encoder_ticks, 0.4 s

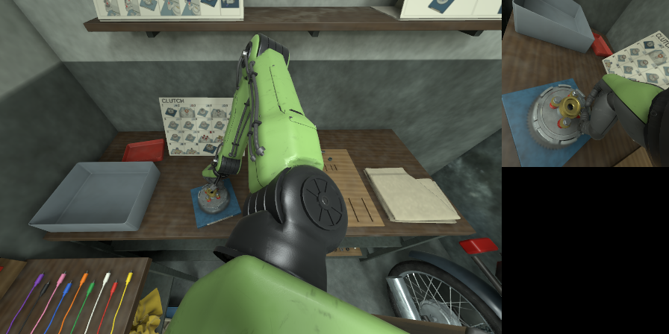R joints -62 118 126 -44 127, 369 -350 94, -9 0 -100, 98 -20 -9, 5, tips 18 33 106, 18 61 108, 6 44 74, -10 40 66. Torso joints 806. Base. Head -66 52. Camera 81 -69 704, 25 -56 -79, -91 -41 0
1341,3389,3481,1551,3498,5,18,33,106,18,61,108,6,44,74,-10,40,66,806,0,0,2048,1297,2641

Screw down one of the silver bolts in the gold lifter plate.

1361,3349,3488,1553,3462,5,18,32,106,18,61,108,6,44,74,-10,40,66,806,0,0,2048,1297,2641
